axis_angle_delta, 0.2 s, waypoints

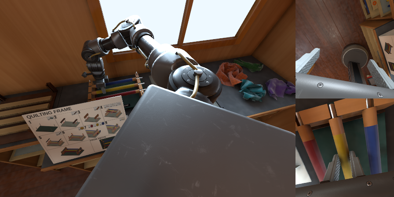R 579 -407 103, 6 5 -100, 65 -76 1, 23. L 539 333 417, 0 0 -100, 0 -100 0, 110. Base. Head -64 53. Camera 83 -67 695, 26 -55 -80, -90 -44 0

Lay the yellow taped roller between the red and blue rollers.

right position: 0.0 0.0 0.0; rotation: -0.34 0.94 0.00 0.4; gripper: 3.7
left position: 0.0 0.0 0.0
base: 0.0 0.0 0.0
head: 0.4 0.0
